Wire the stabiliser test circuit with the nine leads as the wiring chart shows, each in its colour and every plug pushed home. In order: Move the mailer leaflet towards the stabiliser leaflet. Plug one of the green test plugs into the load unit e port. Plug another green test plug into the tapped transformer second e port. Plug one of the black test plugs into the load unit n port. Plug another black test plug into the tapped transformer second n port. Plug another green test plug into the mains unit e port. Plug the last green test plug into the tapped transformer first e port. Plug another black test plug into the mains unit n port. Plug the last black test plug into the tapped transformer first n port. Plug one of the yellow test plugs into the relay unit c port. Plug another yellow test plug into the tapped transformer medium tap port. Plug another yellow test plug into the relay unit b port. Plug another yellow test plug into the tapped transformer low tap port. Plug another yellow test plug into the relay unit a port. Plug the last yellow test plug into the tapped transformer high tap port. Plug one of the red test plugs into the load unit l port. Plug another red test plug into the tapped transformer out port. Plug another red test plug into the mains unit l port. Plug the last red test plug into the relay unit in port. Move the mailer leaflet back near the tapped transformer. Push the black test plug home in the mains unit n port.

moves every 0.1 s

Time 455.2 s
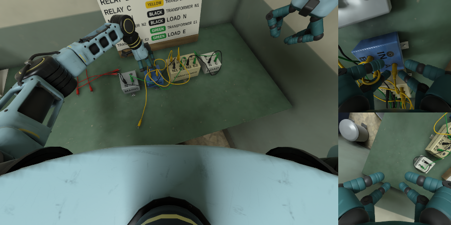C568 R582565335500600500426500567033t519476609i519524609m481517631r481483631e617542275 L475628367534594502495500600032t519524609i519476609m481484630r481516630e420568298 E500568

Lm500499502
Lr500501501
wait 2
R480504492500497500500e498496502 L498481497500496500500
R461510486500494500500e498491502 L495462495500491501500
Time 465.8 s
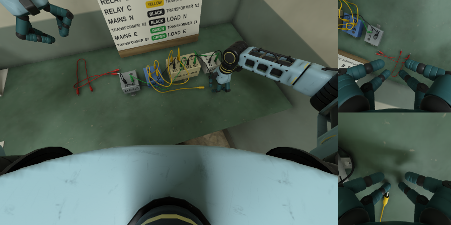C568 R561642344500600500530500405033t519476609i519524609m481515631r481484631e605564285 L417565334500600500427500432032t519524609i519476609m481483631r481517631e382538272 E500568

hold
hold
R499500499
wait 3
R498497498504500487500
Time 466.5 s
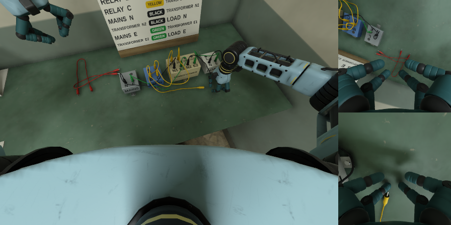C568 R560642344501600500530500405033t519476609i519524609m481515631r481484631e605564286 L417565334500600500427500432032t519524609i519476609m481483631r481517631e382538272 E500568

R496495497508500473500
R493493496512500462500
R490493496513500457500e457500531
R488494497514500455500
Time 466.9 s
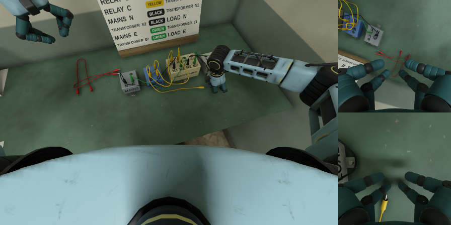C568 R559641343532594509530499405033t519476609i519524609m481515631r481484631e597564292 L417565334500600500427500432032t519524609i519476609m481483631r481517631e382538272 E500568

R487495497515500454500
R487497496515499454500
R486499495515499454500r500500501
R486502495515499454500
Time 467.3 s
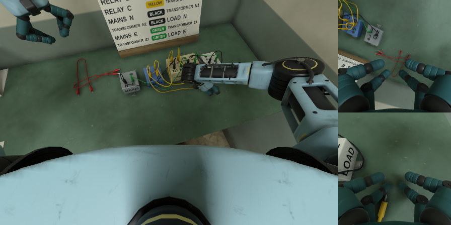C568 R557640342568570520530498405033t519476609i519524609m481515631r481485631e578568300 L417565334500600500427500432032t519524609i519476609m481483631r481517631e383539272 E500568

R486503495514499457500e420530499
R489503496511499468500r500500502e439522495
hold
Rr500499501
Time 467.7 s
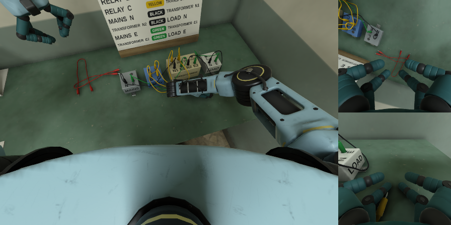C568 R554640342591530528530499405033t519476609i519524609m481515631r481485632e558575299 L417565334500600500427500432032t519524609i519476609m481483631r481517631e383539272 E500568

Rr500498500
Rr500498498
Rr500496498
Rr500495498
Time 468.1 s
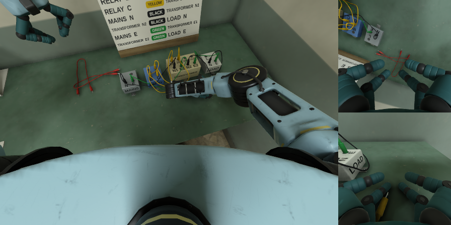C568 R554639342591528529530500405033t519476609i519524609m481515631r481484631e557576299 L417565334500600500427500432032t519524609i519476609m481483631r481517631e383538272 E500568

R500493499r500497498e497492504
R498474500r500501500e497469513
R490458500500502500500r500503501e487453517
R483462500500504500500e481460512
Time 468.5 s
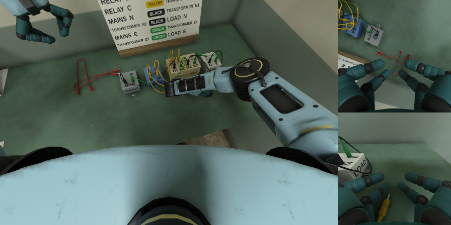C568 R552634342591529529531500405033t519476609i519524609m481515631r481482630e556569302 L417565334500600500427500432032t519524609i519476609m481483631r481517631e383538272 E500568

R486475499r500502501e481477506
hold
hold
hold
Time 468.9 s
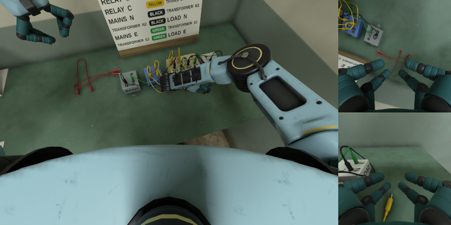C568 R549628342592528526527500404033t519476609i519524609m481515631r481484631e552563304 L417565334500600500427500432032t519524609i519476609m481483631r481517631e383539272 E500568

hold
hold
hold
R482496501500503500500e478501496
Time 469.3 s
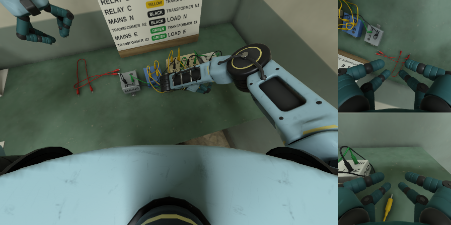C568 R549628342592528526527500404033t519476609i519524609m481515631r481484631e552563304 L417565334500600500427500432032t519524609i519476609m481483631r481517631e383539272 E500568

R466496503500505500500e459506490
R462508504500506501500
R469522502
R482523500
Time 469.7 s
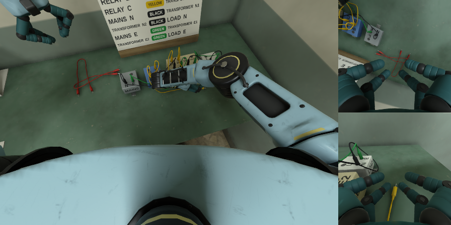C568 R539630343594528520522499402033t519476609i519524609m481515631r481484631e539567299 L417565334500600500427500432032t519524609i519476609m481483631r481517631e383539272 E500568

hold
hold
hold
hold
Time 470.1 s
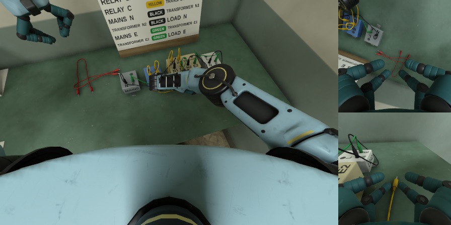C568 R536634343594529520521500402033t519476609i519524609m481515631r481484631e535571296 L417565334500600500427500432032t519524609i519476609m481483631r481517631e383539272 E500568

hold
R503507500501500500500e499513493
R506514502e496520488
R507518501e493523484
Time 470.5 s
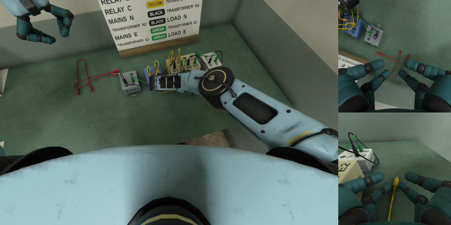C568 R537636343594529520521500402033t519476609i519524609m481515631r481484631e535574295 L417565334500600500427500432032t519524609i519476609m481483631r481517631e383539272 E500568

R506516500
R503511499
hold
hold
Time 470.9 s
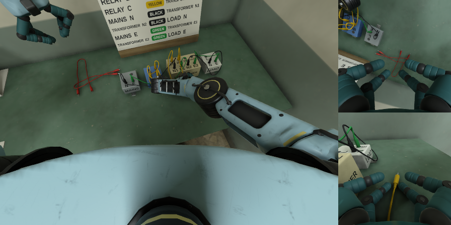C568 R538640344594529520521500402033t519476609i519524609m481515631r481484631e532579291 L417565334500600500427500432032t519524609i519476609m481483631r481517631e383539272 E500568

hold
Rr500501500
hold
Rm500500499
R502500498m500499499
R502499498500500500500
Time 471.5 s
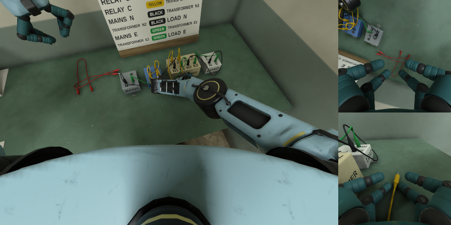C568 R538640344594528521521500402033t519476609i519524609m481516631r481485631e532579291 L417565334500600500427500432032t519524609i519476609m481483631r481517631e383539272 E500568

R502497498
R501497499499500500500m500500501
hold
R501500499499500500500r500499500
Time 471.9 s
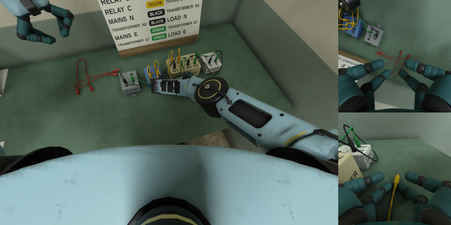C568 R538640344594529520521499402033t519476609i519524609m481515631r481485631e533578291 L417565334500600500427500432032t519524609i519476609m481483631r481517631e383539272 E500568

R502501498
hold
hold
R502499499m500497499r500503500
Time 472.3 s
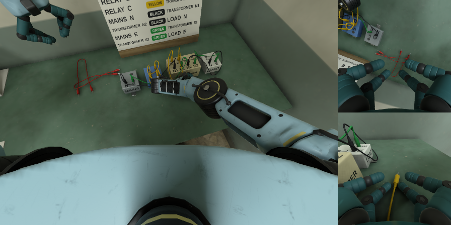C568 R538640344594529520521499402033t519476609i519524609m481515632r481484631e532579291 L417565334500600500427500432032t519524609i519476609m481483631r481517631e383539272 E500568

Rm500483493r500517493
hold
R501499498
hold
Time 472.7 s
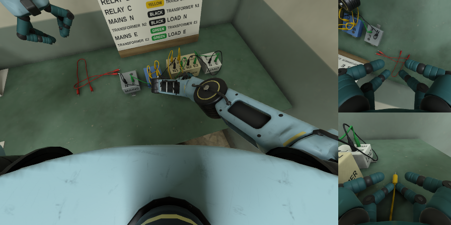C568 R538640344594529520521499402033t519476609i519524609m481509629r481491629e532579291 L417565334500600500427500432032t519524609i519476609m481483631r481517631e383539272 E500568

hold
hold
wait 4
R503499498
hold
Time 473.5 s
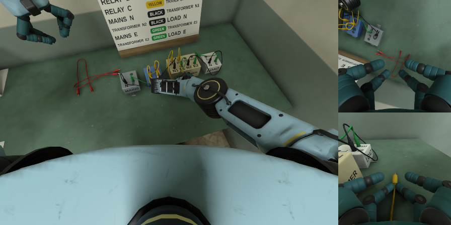C568 R538640344594529520521499402033t519476609i519524609m481509629r481491629e532579291 L417565334500600500427500432032t519524609i519476609m481483631r481517631e383539272 E500568

hold
hold
hold
R502486498500501503500
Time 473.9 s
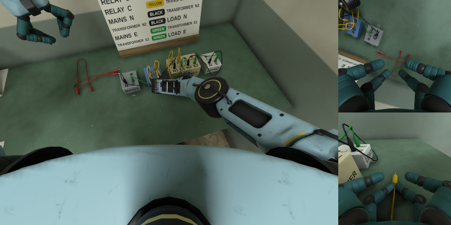C568 R538640344594529520521499402033t519476609i519524609m481509629r481491629e533579291 L417565334500600500427500432032t519524609i519476609m481483631r481517631e383539272 E500568

R503471499499503507500
R504448500498505513500e544445539
R505430501498507518500e550428537
R506417502497509524500e549414531
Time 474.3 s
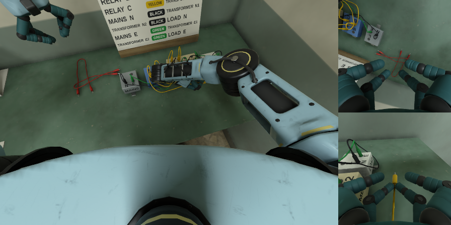C568 R539625344589542516518500402033t519476609i519524609m481509629r481491629e545565302 L417565334500600500427500432032t519524609i519476609m481483631r481517631e383539272 E500568

R506412502497512528500e547407518 Le501499501
R505417505498514534500e547412506
R503429508499516540500e551431497
R500452515500517546500e553458493
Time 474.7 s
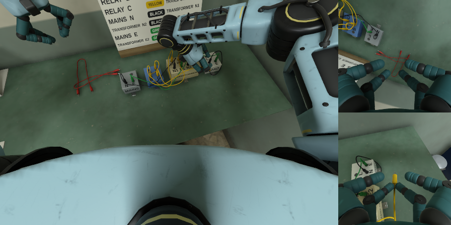C568 R540602346569572504503502400033t519476609i519524609m481509629r481491629e561538306 L417565334500600500427500432032t519524609i519476609m481483631r481517631e383538272 E500568

R497474522502518549500e552482491
R493490531505518551500
R489498537508518551500
R485502543511518550500
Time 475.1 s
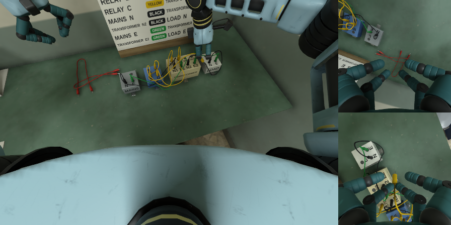C568 R536599354529596498486502401033t519476609i519524609m481509629r481491629e576534304 L417565334500600500427500432032t519524609i519476609m481483631r481517631e382538271 E500568

R482505547514517548500
R479510552515516544500
R478517554514514538500
R483529543511510527500
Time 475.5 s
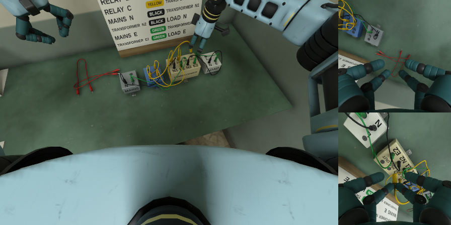C568 R527603372478597511466503406033t519476609i519524609m481509629r481491629e583543302 L417565334500600500427500432032t519524609i519476609m481483631r481517631e382538271 E500568

R489537528508506516500
R495531513
R498519504
R500508500
